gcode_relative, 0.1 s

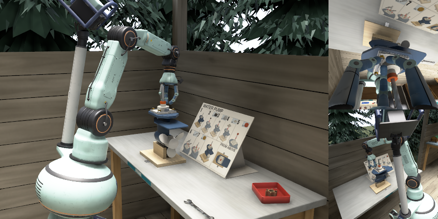R 386 131 1012, -15 -13 -98, -26 -95 17, 15, tips 0 -15 145, 14 8 146, -13 9 146. Base. Camera -430 -1376 1313, 46 87 -20, 88 -47 0

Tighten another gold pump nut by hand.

G91 G1 X2.4 Y-2.2 Z0.0 A2.5 B1.7 C11.0 S17.4
M100 (thumb) 0.0 -1.0 0.3
